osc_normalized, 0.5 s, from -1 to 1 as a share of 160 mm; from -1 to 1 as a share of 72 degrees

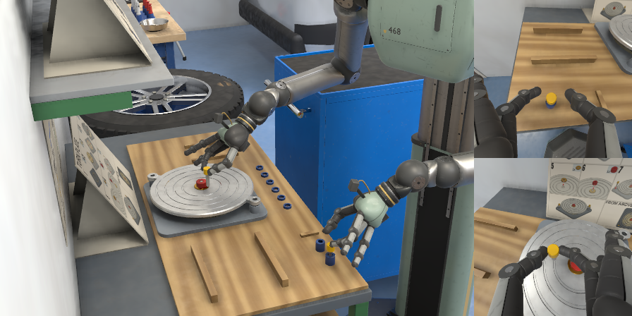R 482 -381 146, 80 -7 -60, -8 -100 1, 14, tips 0 -16 144, 23 87 141, 0 16 146, -23 82 144. L 423 20 92, 69 -42 -60, -52 -85 -1, 38, tips 0 29 145, 23 -103 129, 0 -27 147, -23 -103 129. Base. Camera 1357 813 916, -57 -69 -45, -76 65 -4

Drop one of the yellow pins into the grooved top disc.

[0.170, -0.696, 0.014, 0.000, 0.005, -0.091, 1.00, 0.000, 0.000, 0.000, 0.000, 0.000, 0.000, 0.000, 0.000, 0.000, 0.000, 0.000, 0.000, 0.001, -0.002, 0.002, 0.000, 0.000, 0.000, 0.39, 0.000, 0.000, 0.000, 0.000, 0.000, 0.000, 0.000, 0.000, 0.000, 0.000, 0.000, 0.000, 0.000, 0.000, 0.000]
